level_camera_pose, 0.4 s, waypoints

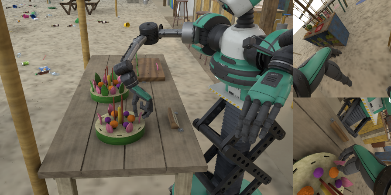R -27 563 944, -16 95 -26, 98 19 8, 16, tips 15 31 124, 24 63 125, 6 63 125, -10 42 62, -22 40 56. L 259 331 509, 1 100 0, 73 0 69, 96, tips 15 12 123, 21 -106 124, 4 -106 125, -13 -107 122, -28 -104 102. Base. Camera 612, 0 45 89, 100 0 0
R493641486484595474598519508016t500500500i500500500m500500500r500500500l500500500 L565583377501600500573500569096t500500500i500500500m500500500r500500500l500500500 B500500500

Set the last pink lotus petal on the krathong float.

R496628490489596473598515513018t500499500i500501500m500501500r500500503l500500502
